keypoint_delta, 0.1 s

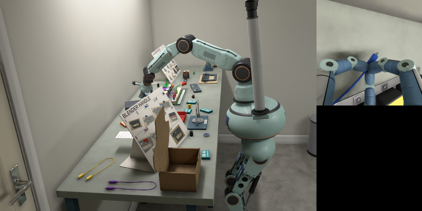R -163 727 2209, -23 80 56, 66 -30 69, 2, tips 0 -11 132, 6 3 130, -8 6 132. Base. Camera 1629, -3 34 94, 100 9 0

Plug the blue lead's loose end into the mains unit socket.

R503473501502499500496503494t500503498i497499498m506495495
